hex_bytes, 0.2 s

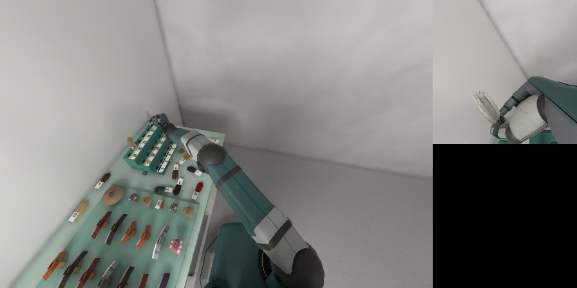R -388 568 667, -94 25 22, 23 0 97, 10, tips 15 29 124, 15 63 126, 7 45 63. Base. Head 13 50. Camera 715, 0 77 64, 100 0 0

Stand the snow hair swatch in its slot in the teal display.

8007FE8067FA804808FFF8007E68067FF81B8078017F981D800800800800800
